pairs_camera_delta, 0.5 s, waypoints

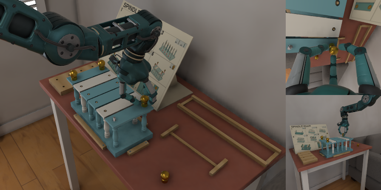R 4 9 949, 26 71 65, 93 -36 2, 34, tips 0 -25 153, 22 13 152, -21 12 153. Base. Camera 763, 1 -78 -62

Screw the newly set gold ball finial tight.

position x=+0 y=+0 z=+0 rotation rx=+1.0 ry=-51.3 rz=-40.6 grip=-1 thumb thumb_x=+0 thumb_y=-1 thumb_z=-1 index index_x=+1 index_y=+0 index_z=+0 middle middle_x=+0 middle_y=+0 middle_z=+0 | base forward=+0 left=+0 turn_left=+0.0
